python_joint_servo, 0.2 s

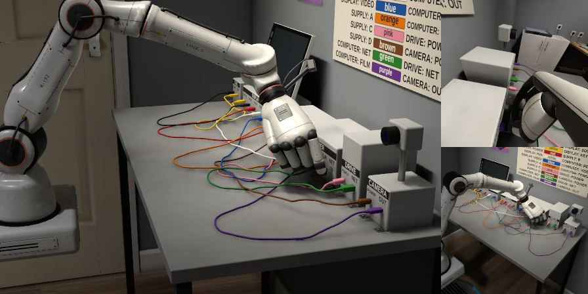R joints 12 25 88 -62 61 104, 729 -269 833, 42 -4 -91, -17 -98 -3, 0, tips 21 51 154, 26 82 157, 9 65 88, -14 62 78, -31 60 71. Torso joints 290. Base. Camera 194 -1503 1327, 23 92 -31, 97 -24 -1
arm.servo_j([0.214, 0.429, 1.533, -1.085, 1.058, 1.821])
arm.gripper.move(0.000)
arm.move_thumb(0.021, 0.051, 0.154)
arm.move_index(0.026, 0.082, 0.157)
arm.move_middle(0.009, 0.065, 0.088)
arm.move_ring(-0.014, 0.062, 0.078)
arm.move_little(-0.031, 0.060, 0.071)
torso.move(0.290)
base.move(0.000, 0.000, 0.000)

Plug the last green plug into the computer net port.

arm.servo_j([0.211, 0.441, 1.517, -1.086, 1.063, 1.821])
arm.move_thumb(0.023, 0.061, 0.150)
arm.move_index(0.028, 0.072, 0.151)
arm.move_ring(-0.015, 0.062, 0.078)
arm.move_little(-0.032, 0.060, 0.071)
